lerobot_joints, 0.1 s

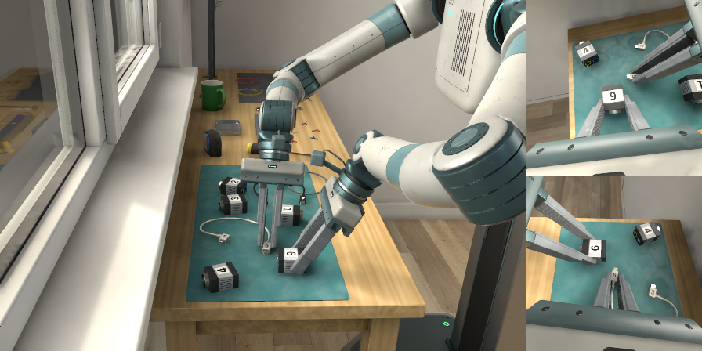R joints 57 7 -81 93 -124 65 2, 532 196 19, 8 49 -87, 99 -17 0, 14. L joints 68 58 -111 137 21 -74 -86, 477 265 19, 50 -2 -87, -4 -100 0, 44. Torso joints 750. Base. Camera 606 1150 611, -6 -91 -42, -100 5 3
{"right_j1.pos": 56.9, "right_j2.pos": 7.3, "right_j3.pos": -81.3, "right_j4.pos": 93.3, "right_j5.pos": -123.7, "right_j6.pos": 65.2, "right_j7.pos": 1.5, "right_grip.pos": 11, "left_j1.pos": 68.1, "left_j2.pos": 57.6, "left_j3.pos": -110.5, "left_j4.pos": 137.0, "left_j5.pos": 20.6, "left_j6.pos": -73.7, "left_j7.pos": -86.1, "left_grip.pos": 34, "t1.pos": 749.9, "forward.pos": 0.0, "left.pos": 0.0, "turn_left.pos": 0.0}

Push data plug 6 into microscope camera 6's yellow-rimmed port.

{"right_j1.pos": 59.2, "right_j2.pos": 7.4, "right_j3.pos": -80.3, "right_j4.pos": 94.7, "right_j5.pos": -120.5, "right_j6.pos": 67.1, "right_j7.pos": 0.3, "right_grip.pos": 0, "left_j1.pos": 72.0, "left_j2.pos": 59.2, "left_j3.pos": -109.7, "left_j4.pos": 140.1, "left_j5.pos": 25.3, "left_j6.pos": -74.5, "left_j7.pos": -89.4, "left_grip.pos": 26, "t1.pos": 750.1, "forward.pos": 0.1, "left.pos": 0.0, "turn_left.pos": 0.0}
